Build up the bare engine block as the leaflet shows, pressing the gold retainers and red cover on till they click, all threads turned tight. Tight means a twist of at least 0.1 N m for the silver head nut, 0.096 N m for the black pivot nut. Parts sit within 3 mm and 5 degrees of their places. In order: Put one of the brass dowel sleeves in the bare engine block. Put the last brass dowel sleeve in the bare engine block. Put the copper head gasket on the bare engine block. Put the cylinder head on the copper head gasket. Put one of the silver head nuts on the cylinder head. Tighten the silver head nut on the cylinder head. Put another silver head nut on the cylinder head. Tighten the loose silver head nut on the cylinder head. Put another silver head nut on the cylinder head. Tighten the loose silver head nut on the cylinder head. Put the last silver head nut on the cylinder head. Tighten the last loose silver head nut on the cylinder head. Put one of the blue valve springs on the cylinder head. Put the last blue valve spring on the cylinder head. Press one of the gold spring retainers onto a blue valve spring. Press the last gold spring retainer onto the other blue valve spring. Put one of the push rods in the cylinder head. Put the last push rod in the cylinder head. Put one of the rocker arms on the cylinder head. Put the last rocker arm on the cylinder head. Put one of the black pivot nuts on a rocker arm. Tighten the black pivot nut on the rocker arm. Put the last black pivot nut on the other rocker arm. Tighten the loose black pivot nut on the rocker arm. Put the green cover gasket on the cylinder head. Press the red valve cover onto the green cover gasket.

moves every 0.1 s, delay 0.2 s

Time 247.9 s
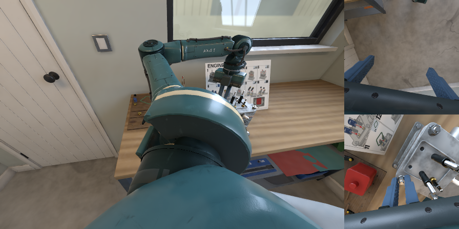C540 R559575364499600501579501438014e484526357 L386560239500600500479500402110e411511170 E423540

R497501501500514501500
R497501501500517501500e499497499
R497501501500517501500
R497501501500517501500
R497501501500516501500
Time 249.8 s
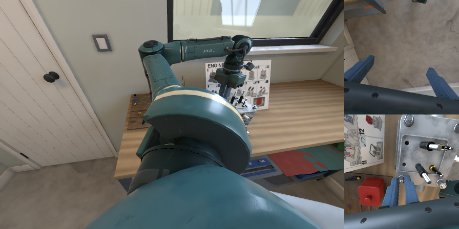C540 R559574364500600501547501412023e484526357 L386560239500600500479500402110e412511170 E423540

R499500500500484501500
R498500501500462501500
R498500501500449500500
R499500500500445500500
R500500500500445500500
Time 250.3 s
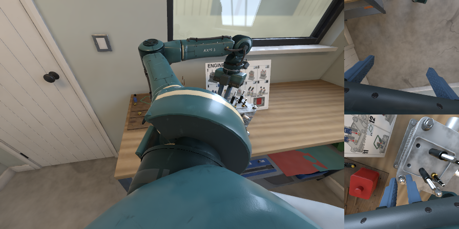C540 R559575365499600501583501444020e484524357 L386560239500600500479500402110e412511170 E423540

R500500501501444500500
R500500500500444500500
R500500500500445500500
R500500500500445500500
R500500500500445500500
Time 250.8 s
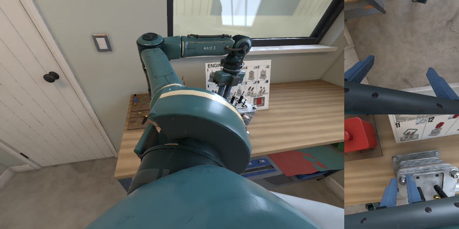C540 R559575364499600501590501544020e484520356 L386560239500600500479500402110e412511170 E423540

R500500500500459500500
R500500500500483500500
R500500500500496500500
R500500500500500500480
hold
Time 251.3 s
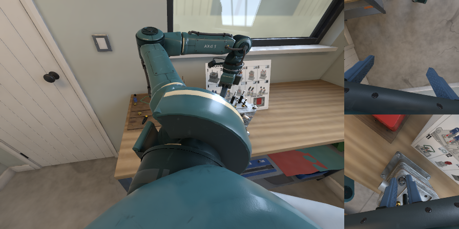C540 R559575365499600501551500586020e484517355 L386560239500600500479500402110e412511170 E423540

hold
hold
hold
hold
R500500499500508500500
R500500499500516501500
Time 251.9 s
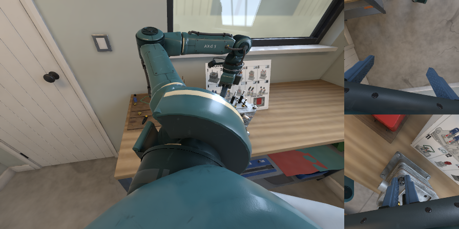C540 R559575365499600501553500585014e484517355 L386560239500600500479500402110e412511170 E423540

R500500499500519501500
R500500499499519500500
R499500499499519500500
R499500499500520500500e499501500
R499500498500520500500
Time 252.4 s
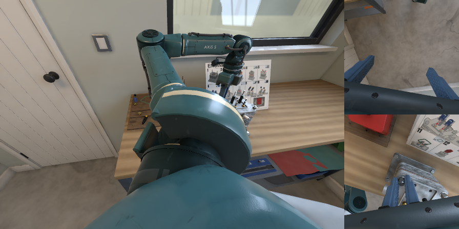C540 R559575365499600501579500561014e484519355 L386560239500600500479500402110e411511169 E423540

R499500498500519500500
R499500498499519500500
R499500498499520501500
R498500498500520501500
R498500498500519500500
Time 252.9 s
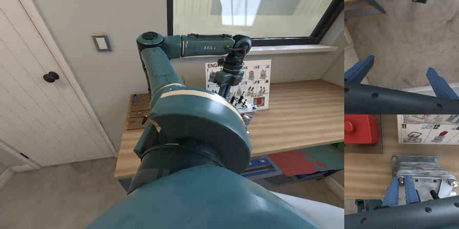C540 R559575365499600501595501533014e484521356 L386560239500600500479500402110e411511169 E423540

R498500498499519500500
R498500498499520501500
R498500498499520501500
R497500498499520501500
R497500498499519501500
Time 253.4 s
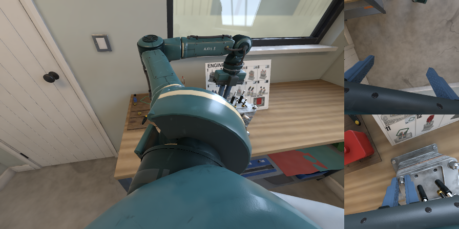C540 R559575365500600501600501497014e484523356 L386560239500600500479500402110e411511169 E423540

R497500498500519501500
R497500498500520501500
R497500498499520501500
R496500498499519501500
R496500498499519501500e498498499
